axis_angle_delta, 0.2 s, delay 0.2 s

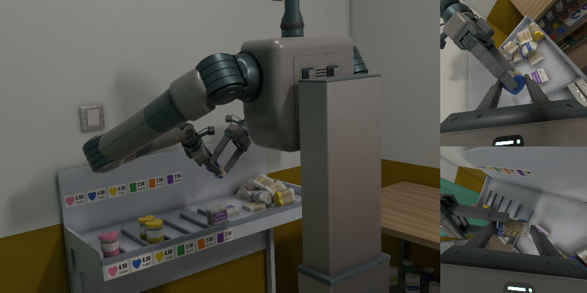R 584 -94 185, 5 69 -73, 30 -70 -64, 94. L 575 -71 198, 31 -71 -63, -78 20 -60, 60. Base. Camera -991 999 630, 80 -56 -19, -58 -81 -5

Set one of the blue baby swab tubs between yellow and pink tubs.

right position: -0.1 -7.0 2.7; rotation: -0.96 -0.28 -0.09 9.1
left position: -0.3 1.6 -0.1; rotation: 0.10 0.75 0.65 5.1; gripper: 5.9
base: 0.0 0.0 0.0
